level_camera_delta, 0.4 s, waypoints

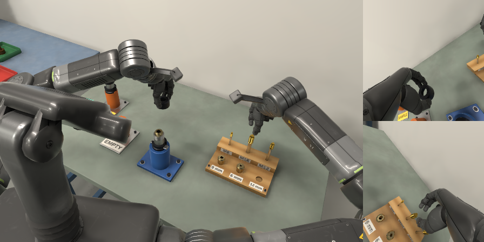R 230 551 564, -1 100 0, 13 0 99, 23, tips 15 28 124, 24 65 125, 6 65 125, -10 40 66, -21 39 59. L -49 512 638, 1 100 1, -40 1 -92, 33, tips 15 -23 124, 24 -71 125, 6 -71 125, -10 -42 56, -22 -41 51. Camera 710, 1 69 73, 100 -2 0

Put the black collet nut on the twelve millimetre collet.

R501500500500500499500t499499500i500499500m500500500r500499500l499501498 L491496412499471501485t502477494i498513497m501510497r500500500l500500500
